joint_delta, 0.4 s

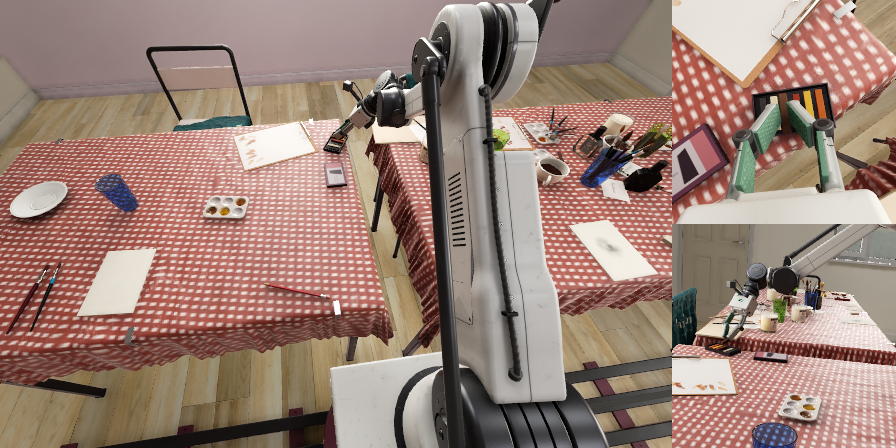R joints 5 59 129 38 76 -72, 904 69 54, 30 57 -77, 89 -46 0, 9. Torso joints 253. Camera 53 190 670, 59 -8 -80, -13 -99 0

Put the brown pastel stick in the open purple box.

R495526515499497504498
